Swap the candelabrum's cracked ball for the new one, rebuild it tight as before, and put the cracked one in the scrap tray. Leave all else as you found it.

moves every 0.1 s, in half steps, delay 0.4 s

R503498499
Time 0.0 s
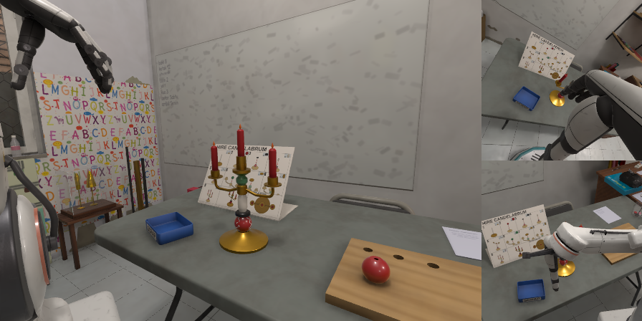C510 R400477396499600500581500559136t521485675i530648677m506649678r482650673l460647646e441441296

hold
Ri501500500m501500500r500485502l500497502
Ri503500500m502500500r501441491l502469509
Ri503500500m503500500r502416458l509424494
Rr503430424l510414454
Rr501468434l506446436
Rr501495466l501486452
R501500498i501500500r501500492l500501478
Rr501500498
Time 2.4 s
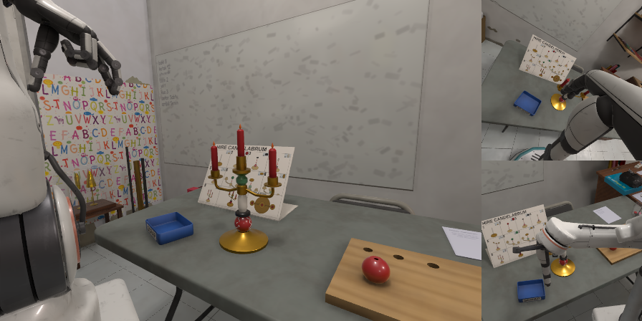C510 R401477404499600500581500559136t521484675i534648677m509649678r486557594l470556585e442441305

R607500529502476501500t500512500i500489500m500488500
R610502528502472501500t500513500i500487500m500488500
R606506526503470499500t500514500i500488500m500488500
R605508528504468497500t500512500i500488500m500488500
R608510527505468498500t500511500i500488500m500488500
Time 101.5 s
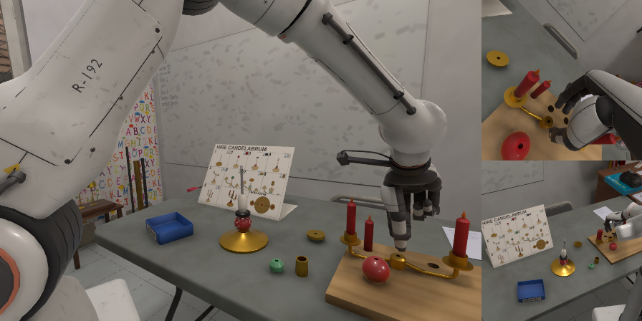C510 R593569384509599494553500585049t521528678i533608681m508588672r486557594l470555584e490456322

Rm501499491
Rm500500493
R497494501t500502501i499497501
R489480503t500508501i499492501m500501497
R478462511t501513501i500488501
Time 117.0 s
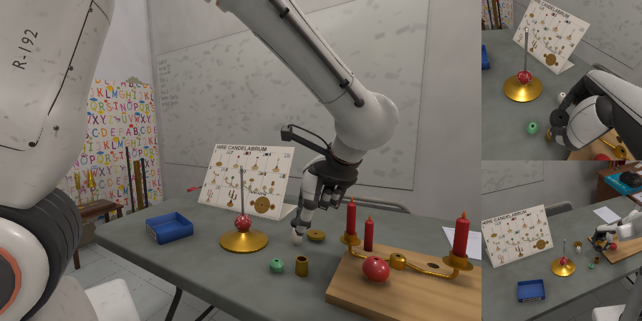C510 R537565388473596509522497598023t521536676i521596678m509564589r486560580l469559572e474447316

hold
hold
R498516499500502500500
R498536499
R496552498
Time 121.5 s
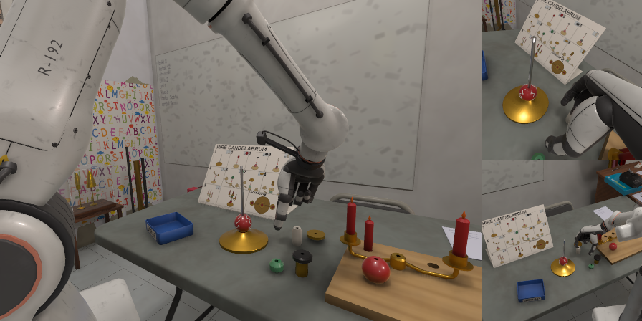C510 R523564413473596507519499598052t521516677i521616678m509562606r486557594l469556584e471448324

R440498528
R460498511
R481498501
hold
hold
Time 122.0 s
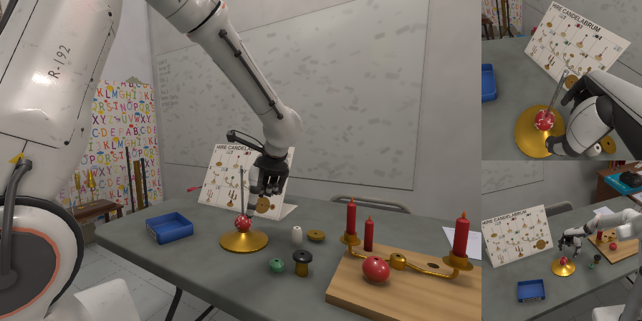C510 R505565430474596506517498599052t521516677i521616678m509562606r486557594l469556584e465447328

R501510498t500503500i500497500
R501522498t500505500i500495500
R500532500t500505500
R499538497t500505500i500495500
R499540497t500504500i500495500
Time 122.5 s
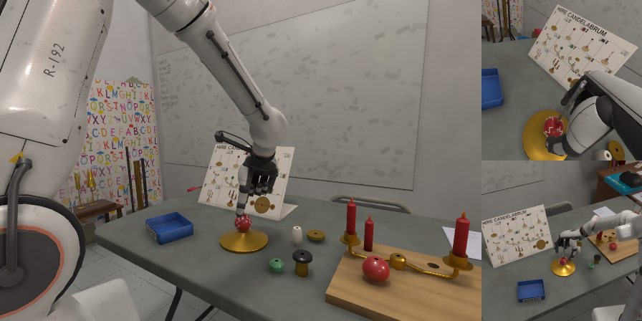C510 R501565431474596507517497599051t521517677i521616678m509562606r486557594l469556584e464447328

R501536498t500504500i500494500
R499528497t500504500i500494500
R499518497t500504500i500494500
R499506497t500504500i500494500
Rt500505500i500494500
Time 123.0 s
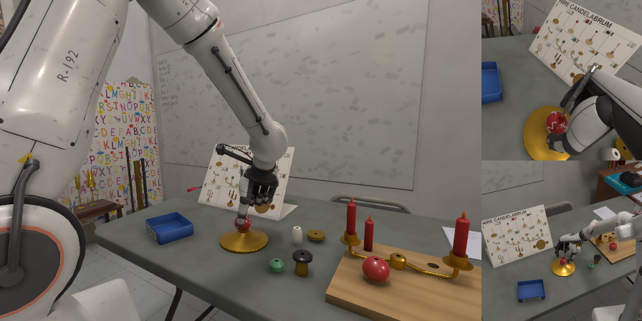C510 R501575431473596507517498599041t521523677i521609678m509562606r486557594l469556584e468449333

Rt500505500i500494500
Rt501504500i500499500
Ri500495499l501500500
Rt501509498i501488497m500500497r500500497l501500498
Rt501516497i502481496m500499495r500500496l501501496
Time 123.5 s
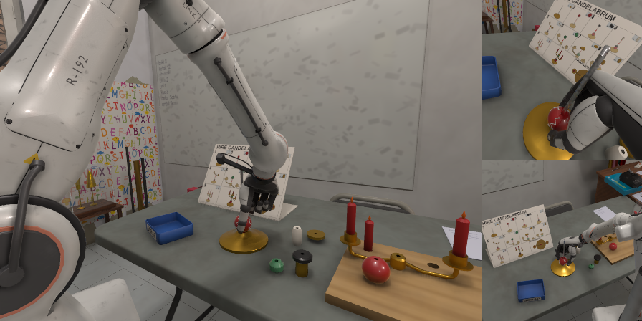C510 R502578431474596507517497599030t521530677i522600679m509562605r486557594l469556584e469450334

Rt501518496i502480495r500500496
Rt501519496m500500495r500500496l501501496
Rm500500495r500500496l501501497
Rr500500496l501501497
Rm500500496r500501496l500501497
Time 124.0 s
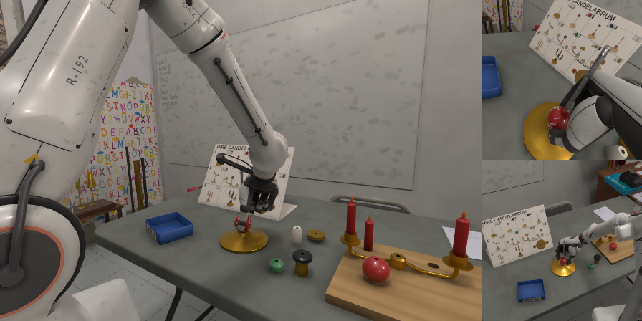C510 R501578431474596507517498599027t521532676i522598678m509561601r486557590l470557581e469450334

R501486498m500500496r500501496l500500497
R501464498m500500496r499501496l500501497
R501440498m500501496r499501496l500501497
R499422497
R499410497m500502498r500502498l500501498
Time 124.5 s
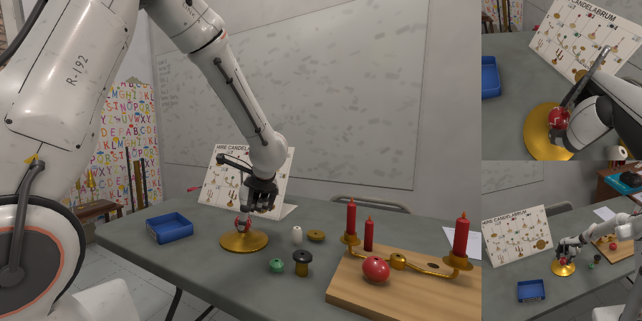C510 R502577431473596507517498599027t521532676i521598678m509561593r486558583l470558575e469450333

R501404498
R501408498
R501406498
R501406498
R501406498
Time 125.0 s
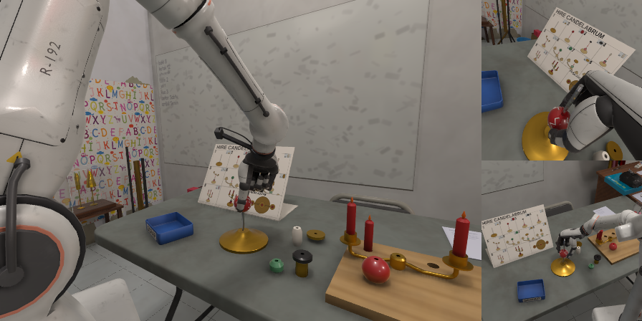C510 R501555431474596508517497598028t521532676i521598678m509564590r486560580l469560572e461445324

R501408498
R501414498
R493428501499498502500
R480452503499496502500
R459480510500494500500
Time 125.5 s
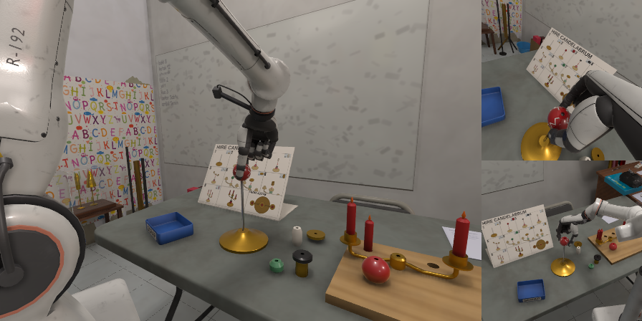C510 R501533431474596508517497598028t521532676i521598678m509564590r486560580l469560572e455442317

R433508517500490500500
R417530520500486500500
R411542523500484500500
R414546523501484503500
R416552522501482503500
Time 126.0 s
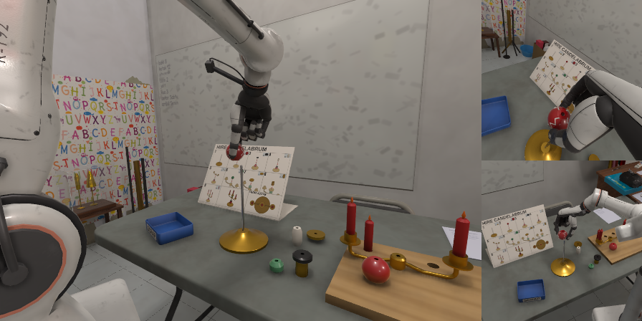C510 R492523433473596506513497599028t521532676i521598678m509564590r486560580l469560572e452442314

R417556520502480501500
R417556520502480501500t500519496m500500499r499501499
R420558519502480501500
R422560520504480502500
R423566518504482502500
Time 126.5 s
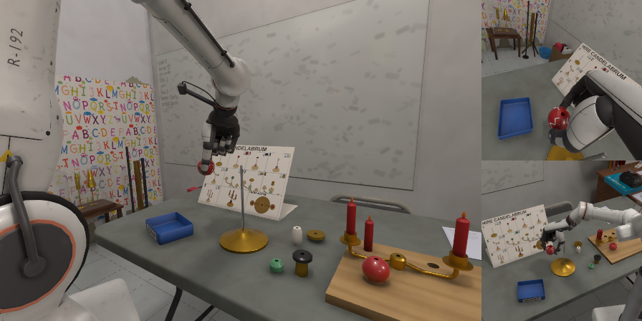C510 R469537440473596500495498600028t521532676i521598678m509564590r486560580l469560572e451442319

R425568517502484501500
R431568516502486501500
R438570515503486504500
R453566512503490504500
R474548507502496501500
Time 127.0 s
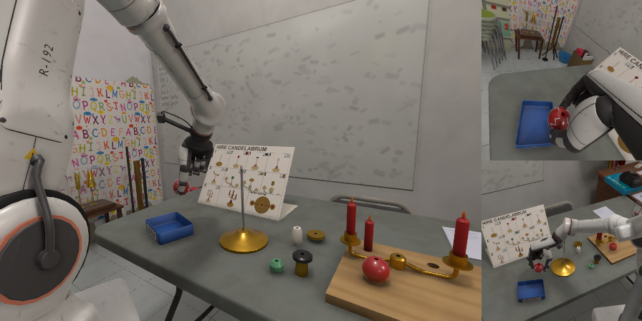C510 R445557446474596495476498597028t520532676i521598678m509564589r485561579l469560572e452445331

R487528502503498499500
hold
R501500498502500501500
hold
hold
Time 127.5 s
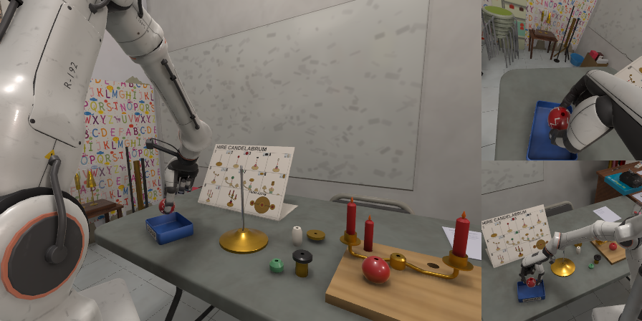C510 R436571448474596493469498595028t520532676i521598678m509564589r485561579l469560572e452450342

R501514498
R500534500
R498550499
R498552499502500501500
R498544499
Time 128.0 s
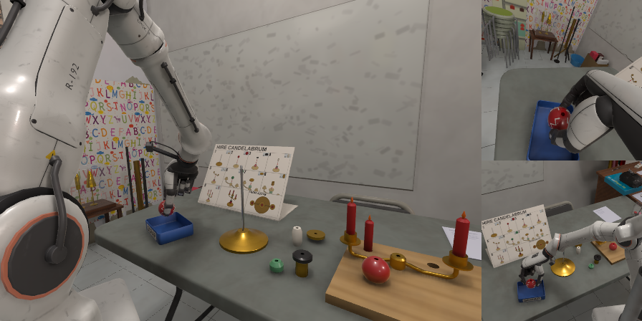C510 R436572448473596494469498595028t520532676i521598678m509564589r485561579l469560572e452450342

R500532500
R499514497
hold
hold
hold
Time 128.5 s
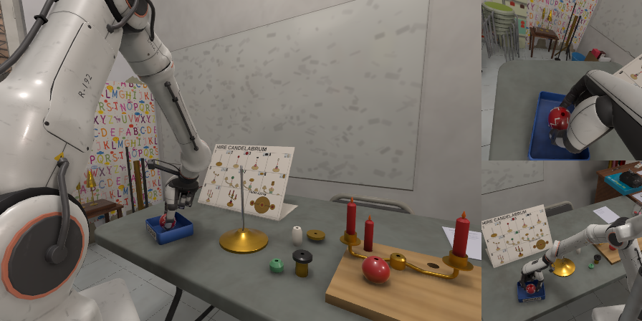C510 R435585449473596494469497595028t520532676i521598678m509564589r485561579l469560572e454455350

hold
R501502498t503519496r500501500
R501506498
R501506498
R501504498
R499498497
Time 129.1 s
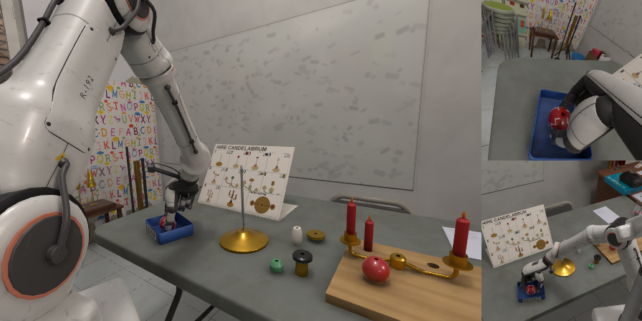C510 R435586449473596494469497595028t520532676i521598678m509564589r485561579l469560572e454455350

R499496497
hold
hold
hold
hold
R501498498500498500500t500509498i501490498
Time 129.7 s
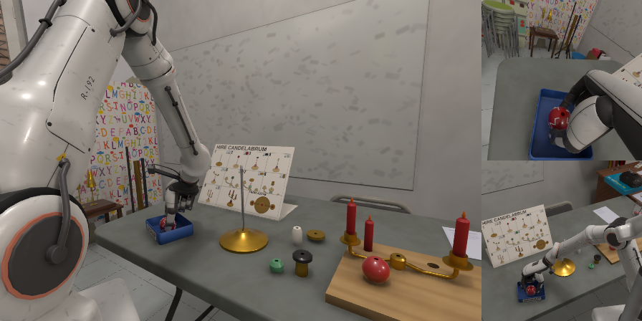C510 R435586449473596494469497595028t521532676i521598678m509564589r486561579l469560572e454455351

R501498498500496500500t500500499i500499500
Rt500499500i500501500
R499496497500500500500t500499500i500502500
R499496497500502500500t500499500i500502500
R500492500500504500500t500498500i500503500
R501476498t500492500i500509500m500499506r500498505l501498504
R499456497t501486500i501514500m500499508l500498504
R500444496t501490500m500499508r500497509l501497508
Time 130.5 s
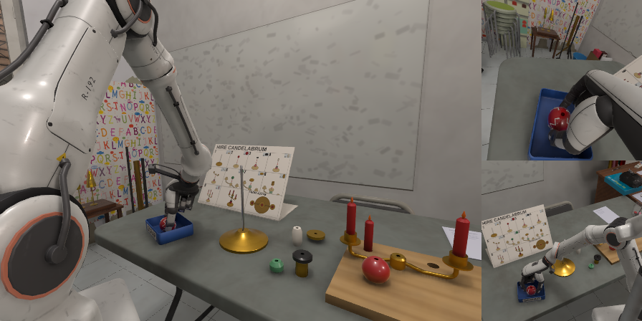C510 R435586449473596493468497595032t521529676i521601678m509564589r486561579l469560572e454455351

R501442489m500500509r500499506l500499505
R508454463500502500500i500502500m500500508r500500505l500500504
R517464437500506500500m500500506r500500503l500500502
R531470419500508500500m500500503r500500503l501500502
R545474410498510499500r500500503l501500502
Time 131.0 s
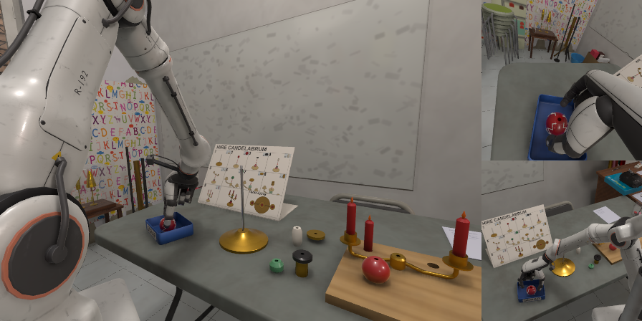C510 R435577449473596494469497595051t521517676i522615678m509562597r486558587l469557579e452451344

R557478408497512501500r500499502l501500502
R566480413497512501500r500499502
R577484418497512501500l500499501
R581486427496512500500l500499501
R587488433496514500500
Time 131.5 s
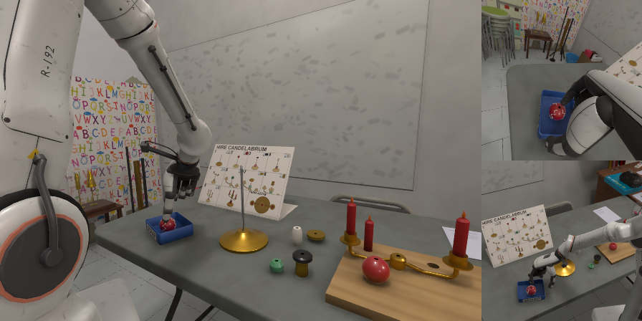C510 R445567427473596498478496597051t521516676i522616678m509562605r486558593l469557583e450443322

R592490435496514498500
R597492440496516498500
R598492445496516500500
R599492448496516500500
R600494451496516498500
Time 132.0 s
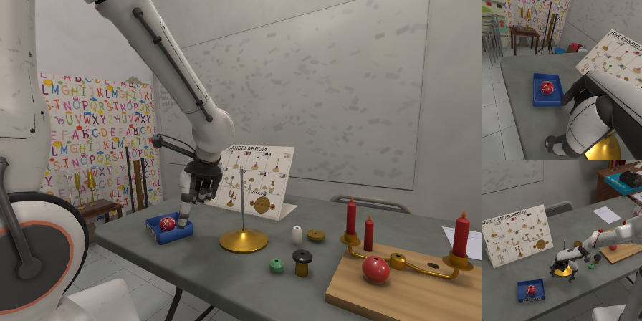C510 R468563408472596502492496600051t521516676i522616678m509562605r486557594l469556584e447441308

R599496453496518498500
R601496453496518498500
R605496455496518498500
R604498457498518499500
R603500459498516499500
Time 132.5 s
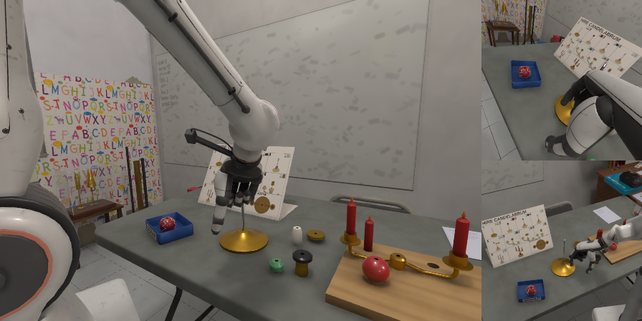C510 R494561395472596506509496600051t521516676i522616678m509562605r486557594l469556584e449441307

R604500462498516499500
R605502462497516496500
R603502466497516496500
R605504467499516497500
R604506469499514497500
